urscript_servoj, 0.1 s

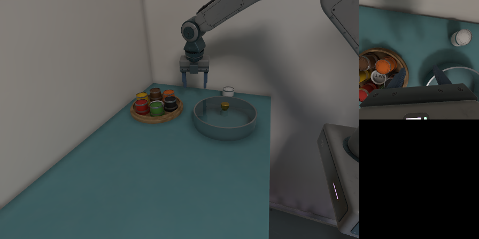R joints 8 39 -6 82 -6 55 67, 646 -157 960, 5 -16 -99, -97 -25 0, 72. Torso joints 501. Base. Camera 401 565 1294, 34 -76 -55, -92 -38 -5
servoj([0.1398, 0.6761, -0.1014, 1.4276, -0.1079, 0.9622, 1.1633])
rq_move(88)
set_torso([0.501])
set_base([0.000, 0.000, 0.0000])

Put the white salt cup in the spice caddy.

servoj([0.1944, 0.6056, -0.1201, 1.5831, -0.1288, 0.8541, 1.0940])
set_base([0.000, 0.000, 0.0001])
